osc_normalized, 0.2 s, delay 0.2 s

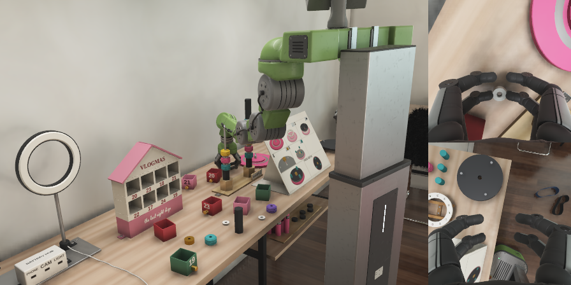R 354 -587 193, 17 -33 -93, -89 -46 0, 49, tips 18 -32 132, 18 33 132, -18 32 131, -18 -33 132. L 648 -34 15, 14 -11 -98, -62 -78 0, 13, tips 18 17 129, 18 -12 128, -18 -18 130, -18 19 130. Base. Camera -707 1031 674, 77 -56 -29, -60 -80 -4

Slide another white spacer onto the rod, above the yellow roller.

[0.000, 0.000, 0.000, 0.000, 0.000, 0.000, 0.22, 0.000, 0.000, 0.000, 0.000, 0.000, 0.000, 0.000, 0.000, 0.000, 0.000, 0.000, 0.000, 0.045, 0.020, 0.292, 0.009, 0.006, 0.064, 0.70, 0.000, 0.000, 0.000, 0.000, 0.000, 0.000, 0.000, 0.000, 0.000, 0.000, -0.007, 0.003, 0.000, 0.000, 0.000]
